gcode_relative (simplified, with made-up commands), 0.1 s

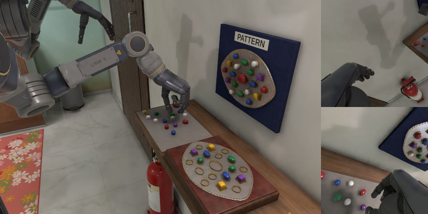R 504 -6 61, -2 0 -100, 92 -40 -2, 9, tips 15 30 125, 15 64 126, 7 43 74, -10 40 66, -21 39 59. L 334 341 232, 0 0 -100, -100 0 0, 96, tips 15 12 123, 21 -106 124, 4 -106 125, -13 -107 122, -28 -104 102. Base. Camera 227 -611 424, 31 83 -47, 93 -37 -4

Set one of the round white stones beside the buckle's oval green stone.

T1 G91 G1 X1.8 Y10.5 Z-6.5 A0.0 B-0.1 C-1.5 S9.1
